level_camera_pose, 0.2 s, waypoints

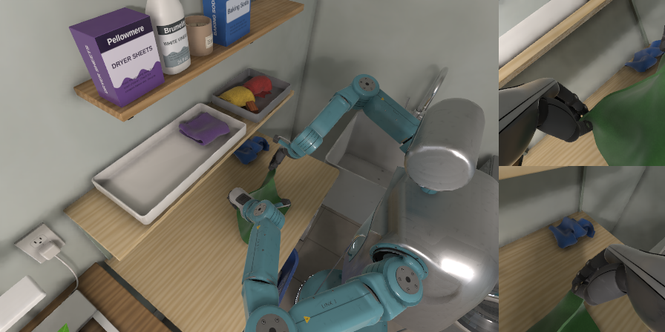R 107 763 668, -48 84 -24, 15 35 92, 0, tips 17 45 122, 21 54 124, 4 55 124. L -11 764 497, -8 96 28, 69 25 -68, 0, tips 15 -40 123, 22 -55 125, 4 -52 124. Base. Camera 1787, 2 75 66, 100 -3 0
R527691417452584476515535592000t500500500i500500500m500500500 L497691374492596528569525432000t500500500i500500500m500500500 B500500500

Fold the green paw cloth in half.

R523694419451584477516534593000t500511495i499490496m501497498 L494694377491595529570527433000t503484494i498513495m500504498
